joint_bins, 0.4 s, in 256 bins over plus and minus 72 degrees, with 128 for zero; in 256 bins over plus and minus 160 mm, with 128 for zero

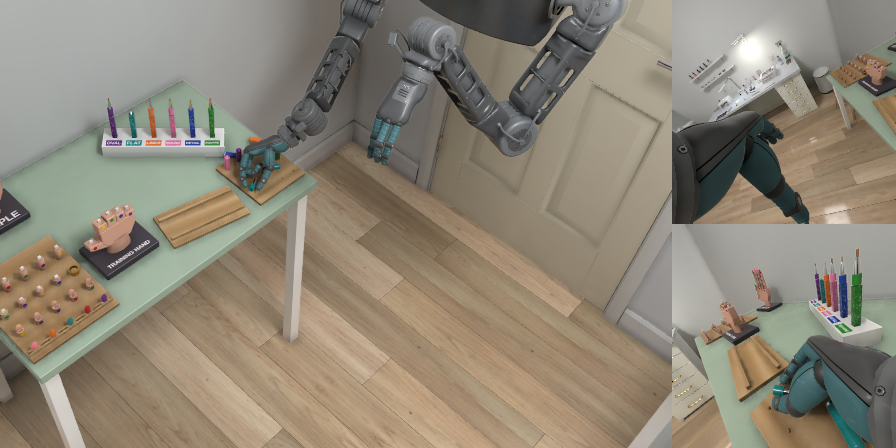R joints -22 16 -6 95 -47 -34 139, 455 -348 783, 72 24 -65, 31 -95 -1, 10, tips 15 29 124, 15 64 126, 6 44 74, -10 40 66. L joints 25 -9 -37 120 -16 -115 29, 460 -3 1138, 0 0 -100, -100 0 0, 96, tips 15 12 123, 21 -106 124, 4 -106 125, -13 -107 122. Torso joints 468. Base. Camera 1612 474 2301, -58 -29 -76, -52 85 7

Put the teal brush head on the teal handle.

128 128 128 128 128 128 128 4 128 133 128 128 124 128 128 128 128 128 128 128 128 128 128 128 128 128 128 255 128 128 128 128 128 128 128 128 128 128 128 128 128 128 128 128
